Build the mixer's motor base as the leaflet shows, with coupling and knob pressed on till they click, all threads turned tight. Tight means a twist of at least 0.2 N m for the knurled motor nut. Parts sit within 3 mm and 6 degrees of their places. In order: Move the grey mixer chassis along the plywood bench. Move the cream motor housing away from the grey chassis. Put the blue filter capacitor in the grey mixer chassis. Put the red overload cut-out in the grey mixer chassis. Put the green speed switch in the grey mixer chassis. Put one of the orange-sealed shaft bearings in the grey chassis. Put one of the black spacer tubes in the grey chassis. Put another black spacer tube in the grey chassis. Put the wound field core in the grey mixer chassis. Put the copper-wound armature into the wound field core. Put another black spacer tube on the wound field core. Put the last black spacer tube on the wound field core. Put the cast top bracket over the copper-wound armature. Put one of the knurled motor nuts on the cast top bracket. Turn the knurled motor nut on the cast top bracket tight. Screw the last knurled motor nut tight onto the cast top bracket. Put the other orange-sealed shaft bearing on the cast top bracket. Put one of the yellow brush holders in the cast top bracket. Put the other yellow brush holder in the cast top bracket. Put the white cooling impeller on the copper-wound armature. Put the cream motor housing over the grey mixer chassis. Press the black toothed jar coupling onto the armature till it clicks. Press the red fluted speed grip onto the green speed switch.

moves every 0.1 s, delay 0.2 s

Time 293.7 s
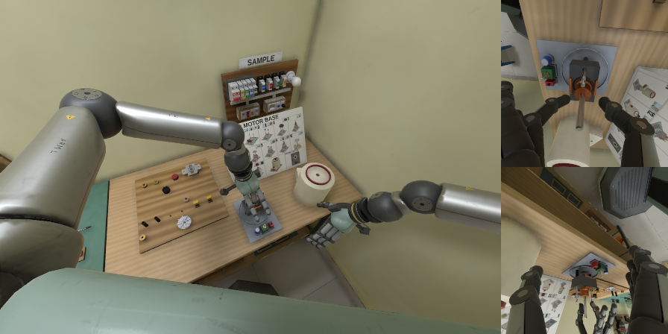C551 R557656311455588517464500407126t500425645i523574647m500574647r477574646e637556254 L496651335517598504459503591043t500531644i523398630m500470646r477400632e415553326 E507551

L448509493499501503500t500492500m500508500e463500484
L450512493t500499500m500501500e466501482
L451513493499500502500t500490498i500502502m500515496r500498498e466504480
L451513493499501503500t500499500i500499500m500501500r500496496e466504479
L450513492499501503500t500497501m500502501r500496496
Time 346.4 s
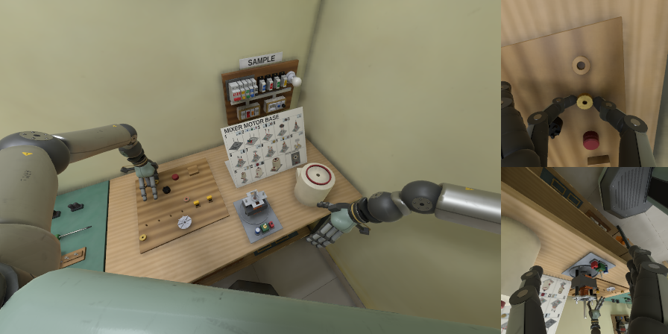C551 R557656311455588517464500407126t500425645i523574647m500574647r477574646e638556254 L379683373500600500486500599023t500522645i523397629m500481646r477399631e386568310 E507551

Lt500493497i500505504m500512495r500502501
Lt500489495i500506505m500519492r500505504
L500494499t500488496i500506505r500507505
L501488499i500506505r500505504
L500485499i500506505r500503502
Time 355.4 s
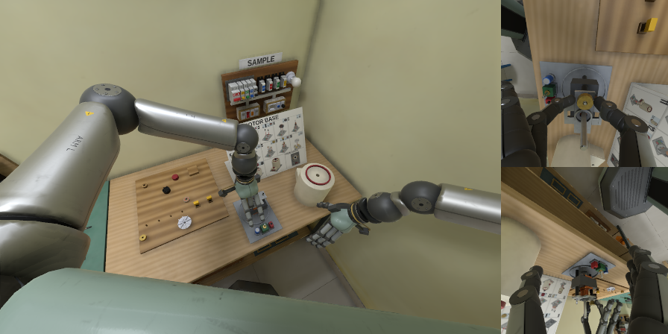C551 R557657311455588517464500407126t500425645i523574647m500574647r477574646e637556254 L492655332500600500452500588027t500523645i523399630m500478646r477400631e425553328 E507551

L499499498500454500500t500495500m500504500e501502501
L499500498500462500500e503494501
L499499499501491500500t500501500m500504500
L499499499500520500500t500497499i500499499m500504499r500501501
L499499499500538500500t500491497i500502501m500511496r500504504e505491500
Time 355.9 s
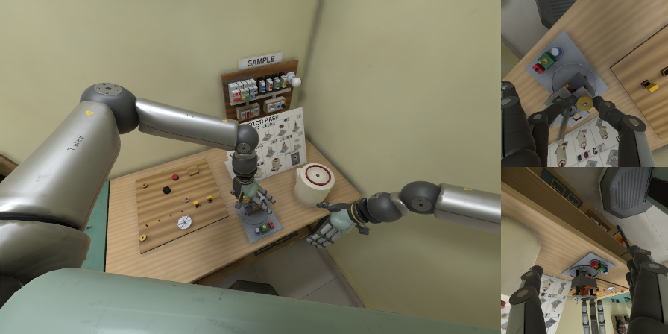C551 R557657311455588517464500407126t500425645i523574647m500574647r477574646e638556254 L492656332500600499405500531023t500521645i523399631m500481646r477397629e426553328 E507551

L499499500500547500500t500486495i500505504m500517493r500506505
L500499499500551500500i500507505r500507506
L500499499500551500500t500487495i500505504m500517493r500508506
L500499499499551500500i500503502r500505504
L500499499499550500500i500501501m500516494r500504503
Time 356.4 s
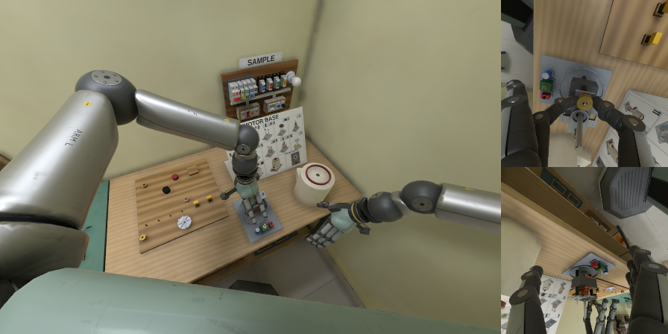C551 R557656311455588517464500407126t500425645i523574647m500574647r477574646e638556254 L492655332499600500454500589018t500519644i523408638m500484645r477405636e428547328 E507551

L500499499500550499500r500504502
L500498498500541499500t500492497m500511496r500502501
L500498498500511500500t500498499m500503499r500499499
L500499498500481500500t500501500m500500499r500497498
L500499498500462500500m500499500
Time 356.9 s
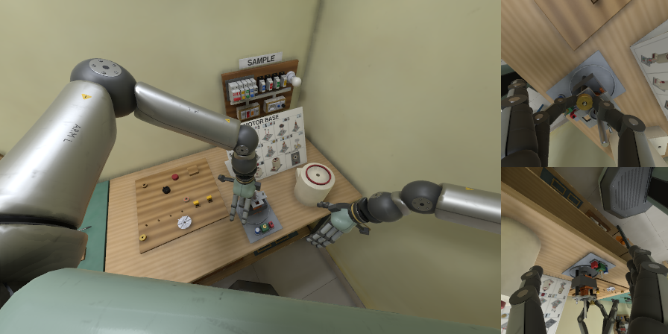C551 R557656311455588517464500407126t500425645i523574647m500574647r477574646e638556254 L492655332500600500533500594018t500519644i523410640m500483646r477411640e430542328 E507551

L499499498501452500500t500501500e495510501
L498499499501449500500
L498500499500449500500t500500499m500499500
L498500499500449500500
L499499499500449500500t500501500i500487489m500501501r500488491e497510500
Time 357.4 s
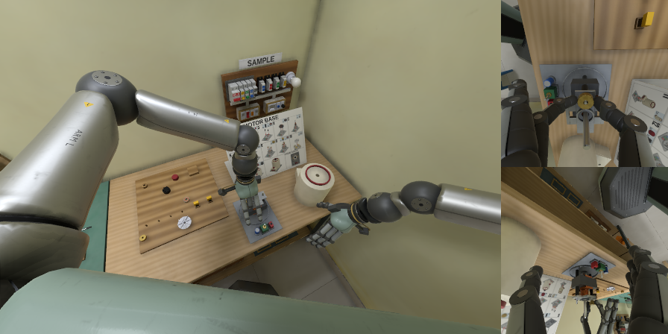C551 R557657311455588517464500407126t500425645i523574647m500574647r477574646e637556254 L492655332500600500458500591023t500522645i523410640m500482646r477409638e428547328 E507551

L499499499501449500500t500498500i500487490m500503500r500489491
L499499499501456500500t500493498i500493494m500511496r500496497
L499500499500475499500t500488496i500505503m500517493r500503502
Lt500488496i500506505m500517493r500505504
Li500506505r500506504
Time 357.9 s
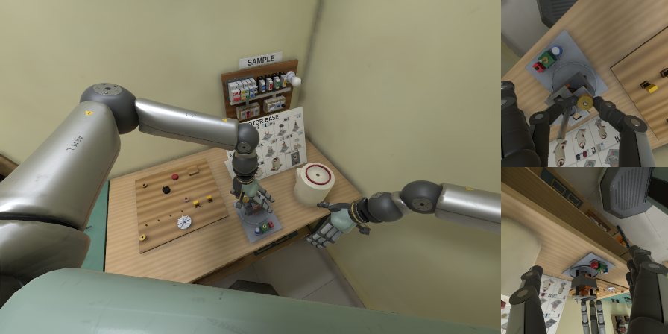C551 R557656311455588517464500407126t500425645i523574647m500574647r477574646e637556254 L492655332500600500403500526019t500521644i523401632m500484645r477402633e426553328 E507551

Li500507504r500507505
L499499499500504500500i500507504r500507504
L499499499500515500500i500507504r500507504
L499499499500527500500i500507504r500506504
L499499499500539500500i500507504r500507504e505488501
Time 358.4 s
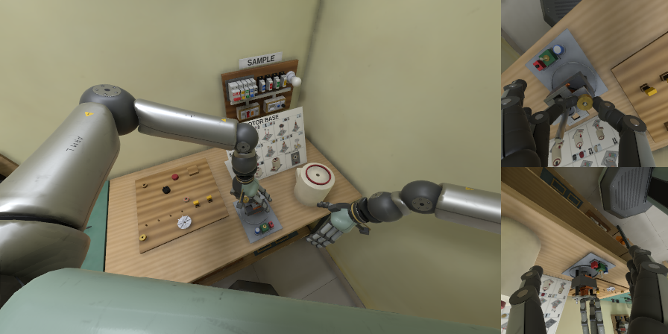C551 R557656311455588517464500407126t500425645i523574647m500574647r477574646e637556254 L492655332500600499404500529018t500520644i523412639m500484645r477412640e425554328 E507551

L499499499500547500500i500507504r500505502
L499499499500550500500i500506503r500502501
L499499499500551500500r500502501
L500499499500551500500r500503501e508488500
L500499499500551500500
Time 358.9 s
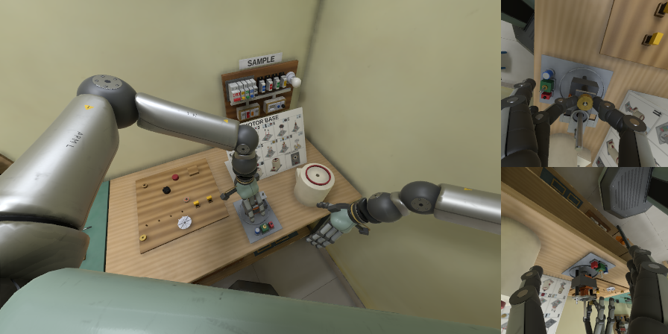C551 R557657311455588517464500407126t500425645i523574647m500574647r477574646e637556255 L492656332500600499454500589018t500520644i523421645m500484645r477419644e427549328 E507551

L500499499500551500500
L500499499500540500500t500493498m500511496
L500499499500511499500t500498499m500503499r500499500e501497500
L500499499500481499500t500501500m500499500
L500499499500461500500
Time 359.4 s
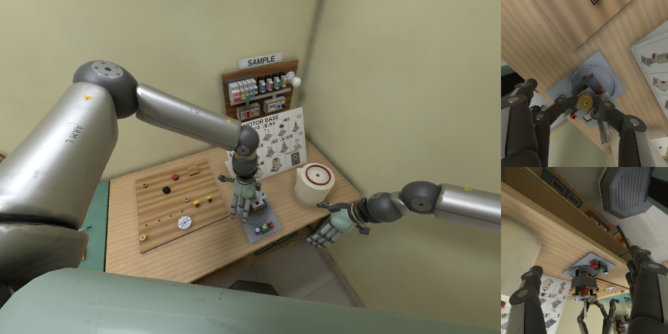C551 R557657311455588517464500407126t500425645i523574647m500574647r477574646e638556254 L492656332499600500533500594018t500520644i523422645m500484646r477422645e430543328 E507551

L499499499500452500500t500501500
L499500499501450500500m500500499e496512500
L498500499501449500500
L498499498500450500500
L498499498500450500500t500499501i500475484m500500502r500476484e495510501
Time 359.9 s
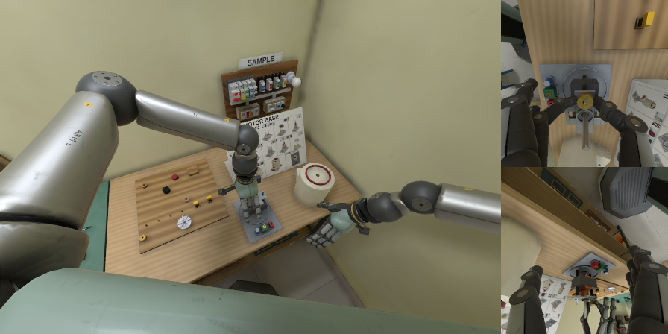C551 R557656311455588517464500407126t500425645i523574647m500574647r477574646e637555254 L492655332500600500458500591022t500522644i523422645m500482645r477421645e428547328 E507551

L499500499500450500500t500500501m500499501
L499499499501459500500t500495499i500484489m500507498r500485490
L499499499501489500500t500489496i500501501m500516494r500501500
L499499499500519500500t500487495i500506505m500518493r500506505
L499499499500539500500t500488496i500506505r500506505e503489501
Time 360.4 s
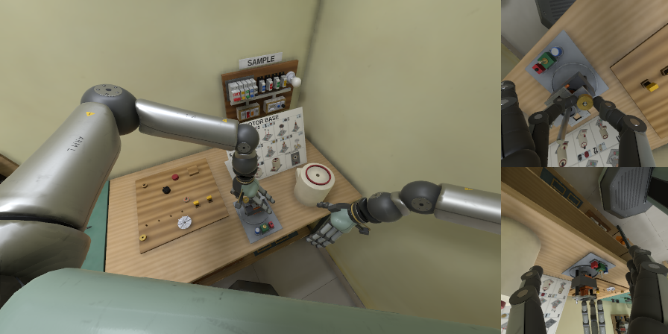C551 R557657311455588517464500407126t500425645i523574647m500574647r477574646e637556254 L492655332500600500405500531020t500521645i523401632m500483646r477400632e426553328 E507551

L499499499500548500500i500506505r500507505
L499499499500550500500i500505503
L500499499499550500500i500504503r500504503e507489500
L500499499499550500500i500504502r500505503
L500499499500550500500i500504503
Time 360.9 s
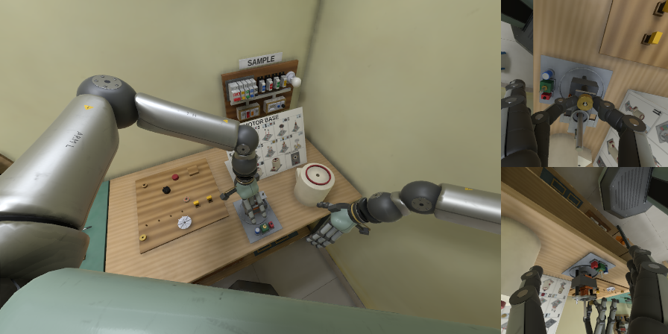C551 R557656311455588517464500407126t500425645i523574647m500574647r477574646e638556254 L492655332500600500454500589018t500520644i523410639m500484645r477410639e427549328 E507551

L500499499500551500500i500503502r500502501e506487500
L500499499500541500500t500492497m500511496
L500499499500511499500t500498499i500499499m500503499
L500499499500481499500t500501500i500496497m500499500r500499499
L500499498500461500500i500496497e496508501
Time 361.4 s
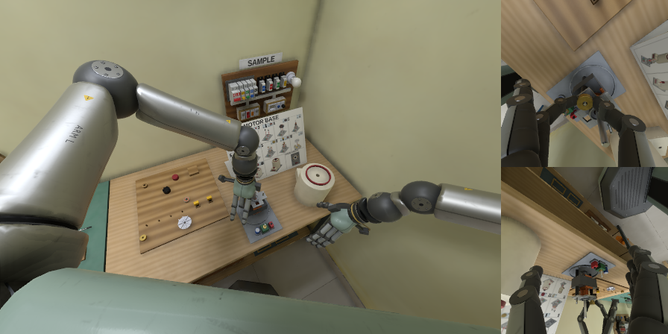C551 R557657311455588517464500407126t500425645i523574647m500574647r477574646e638556254 L492656332499600500533500594018t500519644i523415642m500483646r477414641e430543328 E507551

L499499499500452500500t500501500
L499499499500450500500t500501500m500500499r500499500
L498500499501449500500i500496497
L498500499501450500500i500493496e497510500
L498499498500450500500t500499500i500481486m500500501r500486489
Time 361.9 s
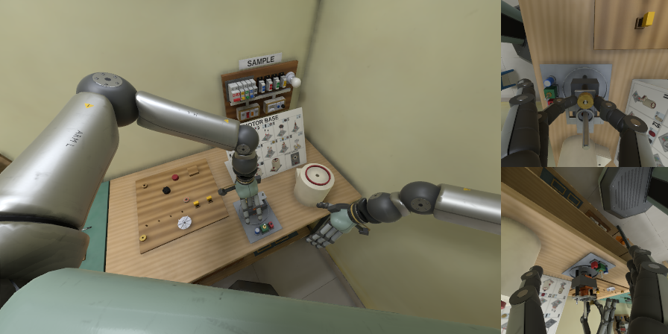C551 R557657311455588517464500407126t500425645i523574647m500574647r477574646e637556254 L492656332500600499457500590023t500522645i523416643m500482645r477412640e428548328 E507551

L499499499500449500500t500496500m500498501
L499499499500459500500t500497499i500488490m500503499r500490492
L499500499500489500500t500492497i500498498m500511496r500500499
L499500499500519500500t500489496i500505504m500517494r500506505
L499499499500538500500i500506505r500506505e504489501
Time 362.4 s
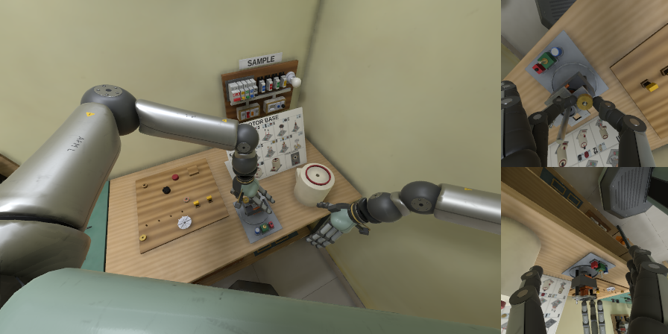C551 R557657311455588517464500407126t500425645i523574647m500574647r477574646e637556254 L492656332500600499405500531021t500520644i523400632m500482645r477399631e426554328 E507551

L499499499500548500500t500489496i500505504m500516494r500506505
L499499499500550500500i500504502r500507505
L500499499500550499500i500503502r500507505e504488500
L500499499500551499500i500502502
L500499499500550500500i500505503r500504502
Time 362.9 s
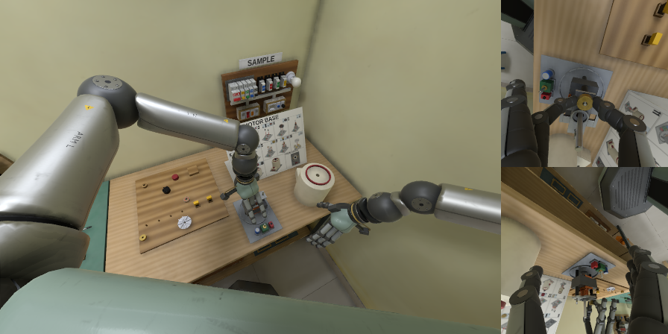C551 R557657311455588517464500407126t500425645i523574647m500574647r477574646e637556254 L492656332500600500454500589018t500519644i523410639m500484645r477409638e427549328 E507551

L500499499500551500500i500503502r500501501
L500499499500541500500t500492498i500499499m500510497e508489499
L500498499500510500500t500498499m500503499r500499499
L500498498500481500500t500501500i500494496m500500499
L500499498500461500500m500500499
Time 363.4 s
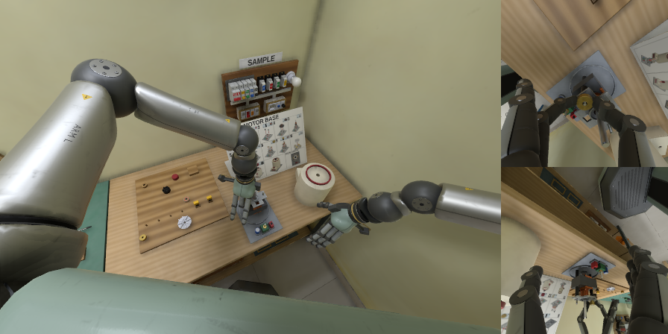C551 R557656311455588517464500407126t500425645i523574647m500574647r477574646e638556254 L492655332500600500533500594018t500519644i523415643m500483645r477412641e430542328 E507551

L499500499500452500500t500501500m500499500
L498500499501449500500
L498500499501449500500r500500501e494511501
L499499499500449499500i500497498m500501500
L499499499500450500500t500501500i500485488m500499501r500486489
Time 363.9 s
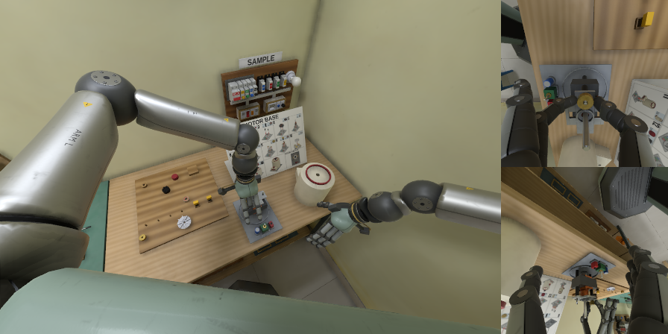C551 R557656311455588517464500407126t500425645i523574647m500574647r477574646e637556254 L492655332500600500457500591023t500522644i523413641m500482645r477412640e428547328 E507551

L498500499500450500500e497510500
L499499499501459500500t500496499i500488491m500505499r500490492
L499499499500490500500t500490497i500496497m500513495r500502502
L499500499500519500500t500487496i500503502m500518493r500506505
L499499499500538500500i500507505
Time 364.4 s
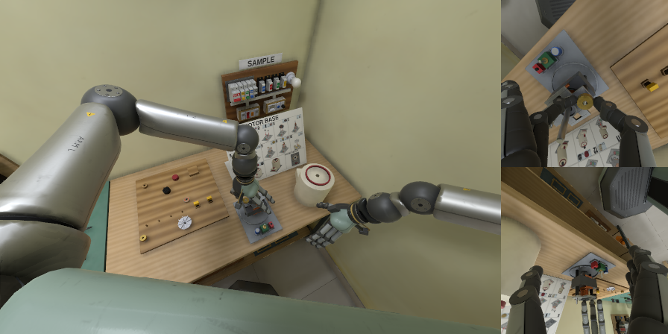C551 R557657311455588517464500407126t500425645i523574647m500574647r477574646e637556255 L492656332500600500405500531021t500521644i523401633m500483646r477399631e426554328 E507551

L499499499500548500500i500506505r500506505
L499499499500551500500i500507504r500507505e507488500
L499499499500551500500i500507504r500507504
L499499499500550500500i500507504r500505503
L500499499500550500500i500507504r500504503e507487500
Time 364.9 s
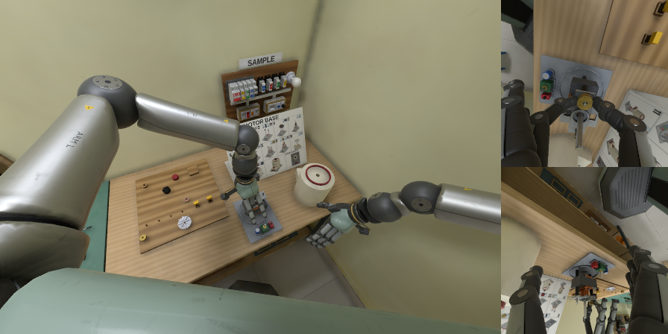C551 R557656311455588517464500407126t500425645i523574647m500574647r477574646e638556254 L492655332500600500454500589018t500520644i523410639m500484645r477409639e427549328 E507551

L500499499500550500500i500507504r500506503
L500499499499545500500i500506503r500503502
L500499499499526500500
Li500503501r500501500
Lr500500499
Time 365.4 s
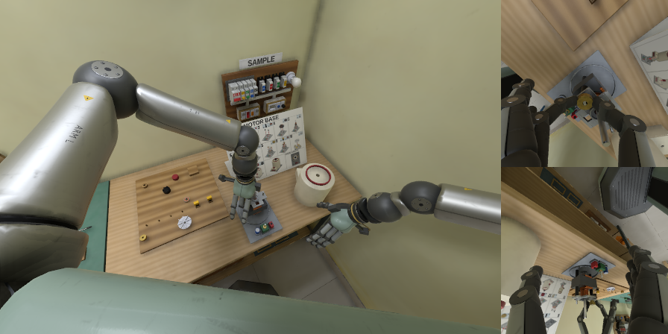C551 R557657311455588517464500407126t500425645i523574647m500574647r477574646e638556254 L492656332499600499538501593018t500519644i523420644m500484645r477416643e430543328 E507551

Lr500500499
L500499498500496499500t500493498m500511496r500500501
L500499498501485499500t500498499m500503499r500500501
L500499499501472500500t500501500i500499500m500499500e500504500
L500499499500460500500
